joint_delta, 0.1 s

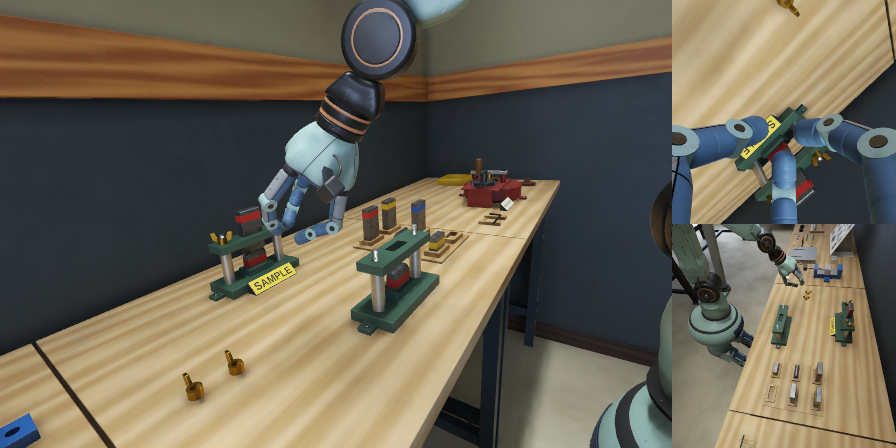R joints -16 -12 131 -11 17 7, 408 111 1033, 55 14 -82, 79 24 57, 20, tips 0 -21 144, 14 8 143, -14 8 143. Torso joints 208. Base. Camera 81 411 1160, 60 -75 -28, -79 -61 -9

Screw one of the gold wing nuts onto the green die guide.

R438586400512591500510t500496503i508505504m492505504 B500500500
